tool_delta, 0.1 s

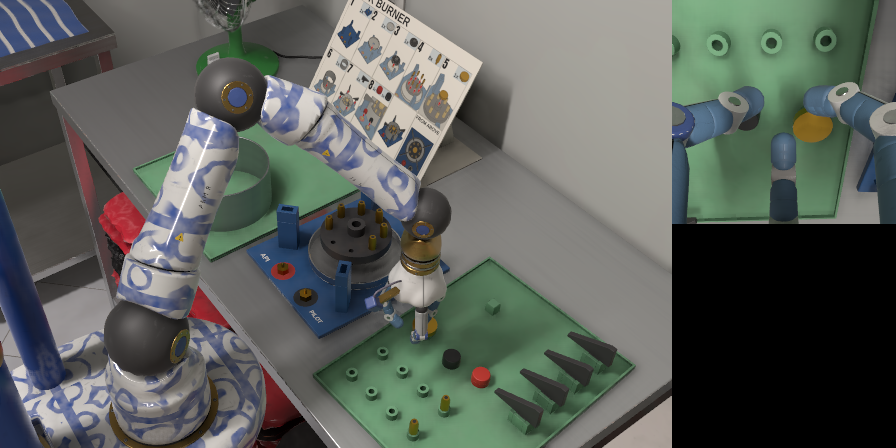R 129 1067 891, -1 100 1, -13 -1 99, 30, tips 0 -23 147, 20 11 146, -20 11 147. Base. Camera 1175, 0 69 73, 100 0 0

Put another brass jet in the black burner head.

R482452513501500494499t500500500i500500500m500500500 B500500500
